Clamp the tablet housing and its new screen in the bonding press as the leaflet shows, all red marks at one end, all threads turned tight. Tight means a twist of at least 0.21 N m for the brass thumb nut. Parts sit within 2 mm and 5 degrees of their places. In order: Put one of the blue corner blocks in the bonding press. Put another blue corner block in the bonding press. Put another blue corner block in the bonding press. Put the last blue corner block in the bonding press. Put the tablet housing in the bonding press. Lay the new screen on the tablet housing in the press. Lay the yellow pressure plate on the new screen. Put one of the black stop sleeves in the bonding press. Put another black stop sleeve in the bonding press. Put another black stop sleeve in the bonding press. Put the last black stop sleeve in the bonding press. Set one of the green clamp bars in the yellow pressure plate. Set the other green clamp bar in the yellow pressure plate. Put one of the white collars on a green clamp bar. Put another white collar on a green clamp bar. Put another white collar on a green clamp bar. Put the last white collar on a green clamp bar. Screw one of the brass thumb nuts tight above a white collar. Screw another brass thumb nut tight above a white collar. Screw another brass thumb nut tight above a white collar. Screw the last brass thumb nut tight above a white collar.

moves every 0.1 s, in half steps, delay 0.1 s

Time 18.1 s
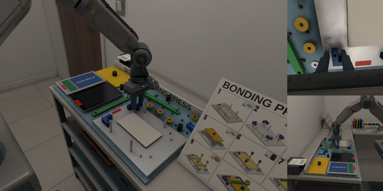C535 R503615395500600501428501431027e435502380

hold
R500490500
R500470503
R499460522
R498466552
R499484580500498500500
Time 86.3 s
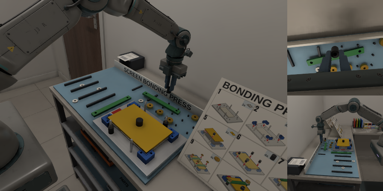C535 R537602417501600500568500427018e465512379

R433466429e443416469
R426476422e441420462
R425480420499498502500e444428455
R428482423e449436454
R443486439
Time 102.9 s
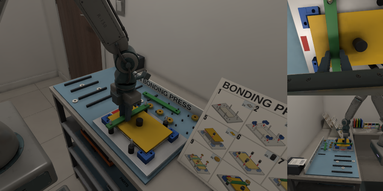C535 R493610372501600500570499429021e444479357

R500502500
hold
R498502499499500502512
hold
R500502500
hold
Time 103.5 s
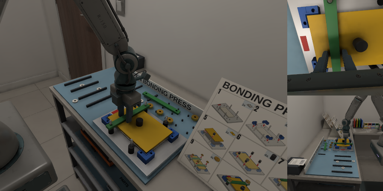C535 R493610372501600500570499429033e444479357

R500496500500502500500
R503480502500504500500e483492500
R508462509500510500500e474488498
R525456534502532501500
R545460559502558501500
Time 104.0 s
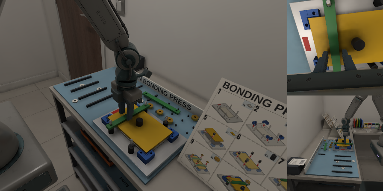C535 R494606373501600500567499426033e441478357

R562474580502576501500
R568486589503586502500
R568494589503586502500
R564500581502580504500
R549510565500564503500
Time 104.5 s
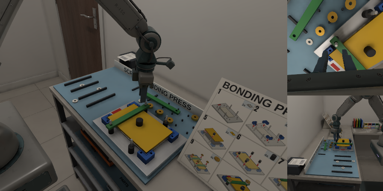C535 R510599393499600502505502400033e443487371

R538520549502550501500
R540536550502550501500
R545550557502556501500
R540550550502548501500e526570542
R526534535502534501500
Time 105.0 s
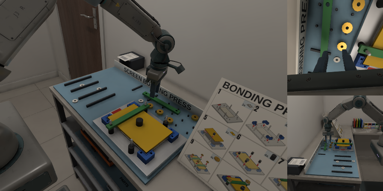C535 R522607409498600503452502412033e451504384

R514516518502518501500
hold
hold
R498498499501500498500
hold
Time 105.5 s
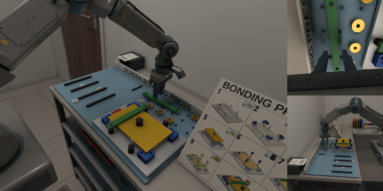C535 R526612414497600505438502421033e454511388

R500500500
R500502500
R500514500
R499526502500500503500
R499530502
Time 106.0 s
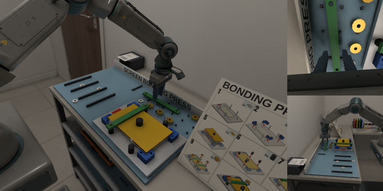C535 R526614414498600505438502422033e454511388

R499526502
R499516502
hold
hold
hold
R500500500500500500467
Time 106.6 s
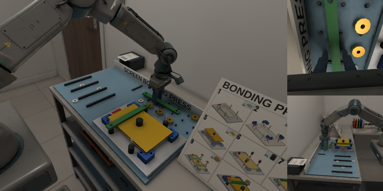C535 R526618415497600505438502422033e455515389

hold
hold
hold
R500486497
R499464494500498500500
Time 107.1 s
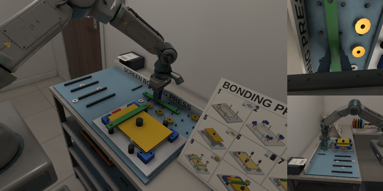C535 R525618415497600505438502422021e455515389

R495442474500484497500
R488430443500462497500
R484430422500450497500
R484444415500446497500
R481464413500442497500
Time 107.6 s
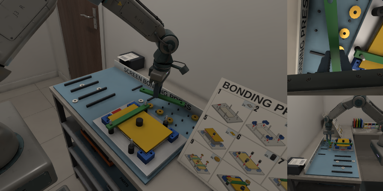C535 R523602402498600505463504407021e451501381

R479484409497438498500e492450451
R479494399497432498500e495456446
R477498387498426496500e501454433
R475498378498420496500e500452424
R473496377497418498500
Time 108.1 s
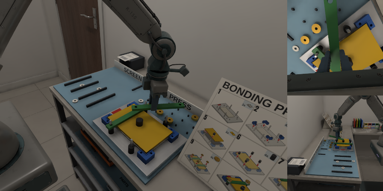C535 R517599374500600502526502404021e450486364

R476498396497428500500
R484498422497446500500
R491498453498468499500
R496498479498486499500
hold
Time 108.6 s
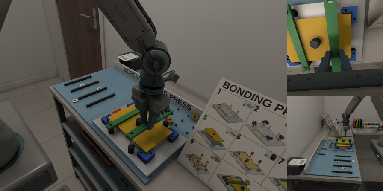C535 R512598352501600500570500428021e449478348

hold
R500512500
R498522499
R498522499
R500520500502500501500
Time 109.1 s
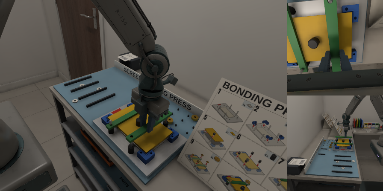C535 R512602352500600499570499429021e451479349

R501524498
R503526500
R500516500
hold
hold
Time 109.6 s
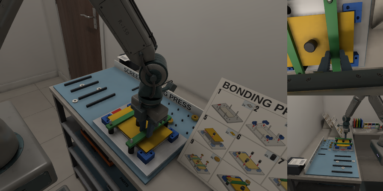C535 R512607351500600500570500429021e455481349

hold
R500504500499500502500
R500510500498500503500
R500514500
R498512499499500502500
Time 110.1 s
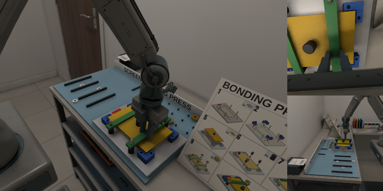C535 R512608352498600499570500429021e456482351

R498506499
hold
hold
R500502500500500500514
hold
hold
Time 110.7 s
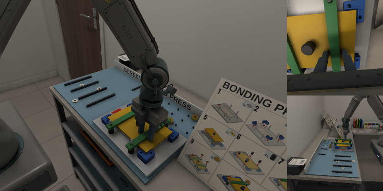C535 R512610351498600498570500429035e457483351

hold
R498488503
R494466505
R474456518500504500500
R445462536500508500500
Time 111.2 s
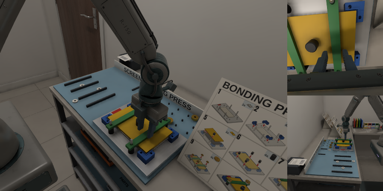C535 R511605352498600498570500428035e454481351

R422474554498508499500
R407486563498510499500
R402494566500512500500
R401500568503512500500e436484512
R404508568501510498500e442490517
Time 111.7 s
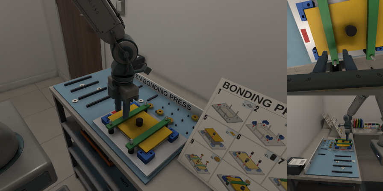C535 R488600368499600499563500422035e437474352

R404518568500510500500e454498521
R405526566500512500500
R405528566500512500500
R403530565502510501500
R406528564503510500500
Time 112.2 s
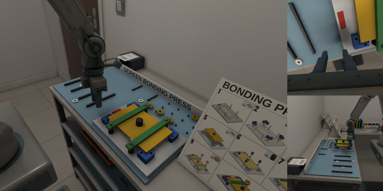C535 R461606387500600499554499416035e423474358

R406528564501512498500
R406528564500512500500
R419524557502508501500
R440516543502506501500
R465510523502504501500
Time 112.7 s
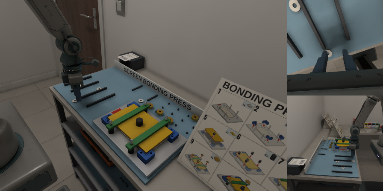C535 R438614404500600500546500411035e411478369

R486504509
hold
R502500501500500500500
hold
R500500500
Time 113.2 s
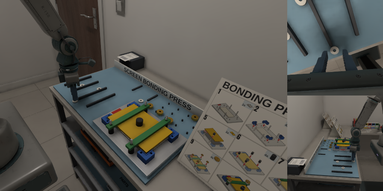C535 R434615406500600500545500411035e409479371

R500506500
R497518500
R496526502
R497526500
R500520500
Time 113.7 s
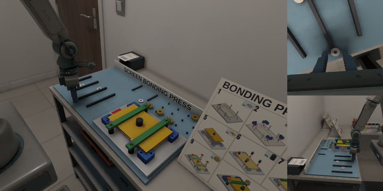C535 R434619406500600500545500411035e410481373

R500510500
hold
hold
R500498500500502500465
hold
R500500500
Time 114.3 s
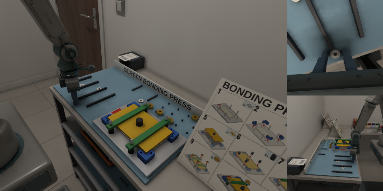C535 R434621406500600500544500410033e411483375

hold
R501496498
R504474498e484486481
R514454495
R545450484
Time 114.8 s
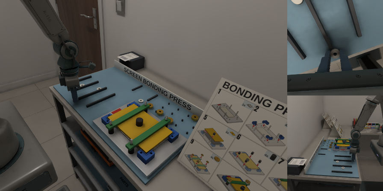C535 R434617406500600500544500410021e409481374

R583458470
R607470461
R617476458
R620480458
R621480456
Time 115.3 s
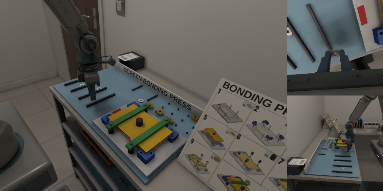C535 R460607397500600500544500410021e419476365

R621480456
R623480457
R623480457e557514498
R621480456e558518499
R621480456501498498500e560520497
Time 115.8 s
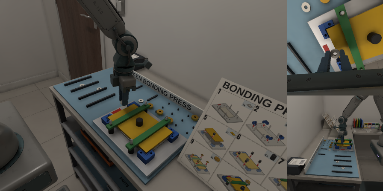C535 R493602385500600500544500410021e435478363

R621480456
R621480456500500500500
R616480460
R594484468
R565490477
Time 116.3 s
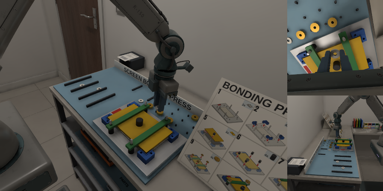C535 R525596373499600500545500411021e453486361

R531494489
R510498497
hold
hold
hold
R497516500
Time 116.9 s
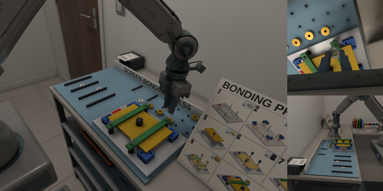C535 R531595370500600500545500411021e458488360

R497532500501500498500
R499534502
R499528502
R500526500
R500526500
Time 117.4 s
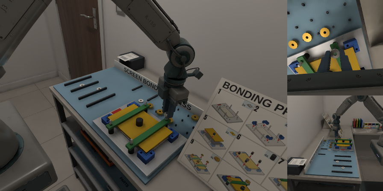C535 R531602371501600500545500411021e460491361

R500524500
R500522500
R500514500
hold
hold
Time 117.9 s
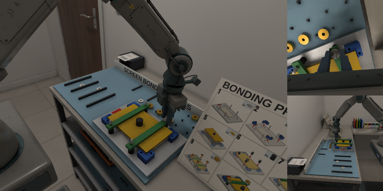C535 R531608371500600500545500411021e463493362

R500500500500500500510
hold
hold
hold
R500488500
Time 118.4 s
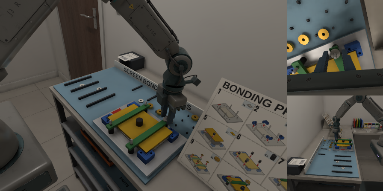C535 R531608371501600500545500411031e463493362

R499468502
R491458516
R477464540
R462478569e460492530
R451492591
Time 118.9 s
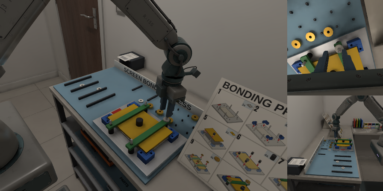C535 R529600375501600501545500411031e458490362

R444500601
R446500597500502500500
R455506579
R468514556
R475532546
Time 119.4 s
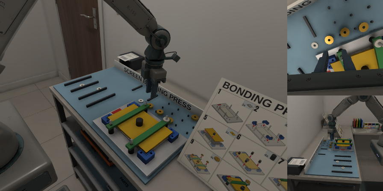C535 R515600399501600500544500410031e448490373

R473554552500500500500
R471564551
R477552543
R486532525
R494514511
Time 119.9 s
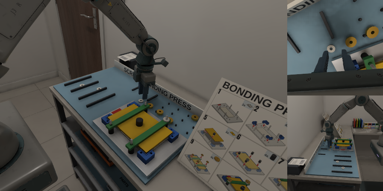C535 R508613412501600500544500410031e447498381

hold
hold
R498512499500500500504
R497524500
R497528500
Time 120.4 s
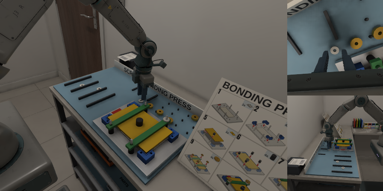C535 R507615414501600500544500410035e447500383

R500524500
R500516500
hold
hold
hold
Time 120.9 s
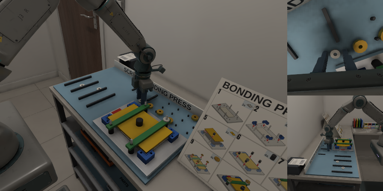C535 R507621414501600500544500410035e449502384

R500500500500500500465
hold
hold
hold
R501486498
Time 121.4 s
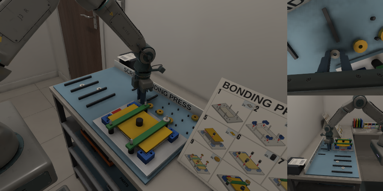C535 R507621414501600500544500410022e449502384

R501460498
R502434487e477464480
R505418466
R510416440
R519428412
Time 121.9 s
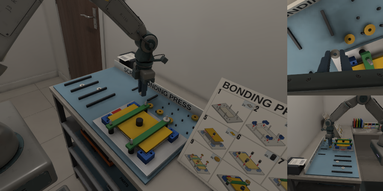C535 R508605409501600500544500410022e445495380

R520448407
R515468424
R509484452
R504494481
hold
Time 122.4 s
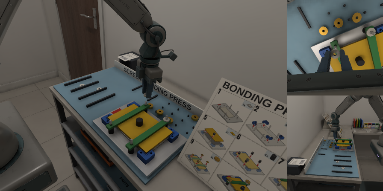C535 R512595390501600500544500410022e444484367

hold
R500500500
R500510500
R500526500
R499534502
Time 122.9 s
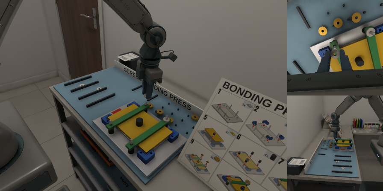C535 R512597390501600500544500410022e445485367

R499532502
R500528500
R500526500
R500524500
R500524500
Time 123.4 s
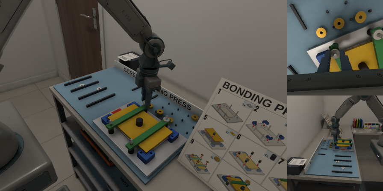C535 R512605390501600500544500410022e448488369

R500518500
R500510500
hold
hold
R500502500499498502510
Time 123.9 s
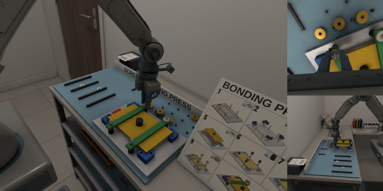C535 R512608390501600500544500410022e449490370

hold
R500500500500500500500
hold
R500488500
R500468500
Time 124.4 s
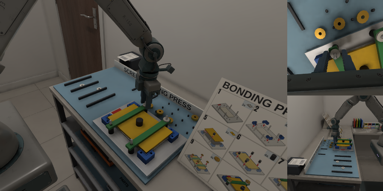C535 R512608390500600500544500410032e449490370

R486456509500506500500
R460462523500516500500e453480502
R434480538500528500500e442484514
R413500552500538500500
R401514558500544500500
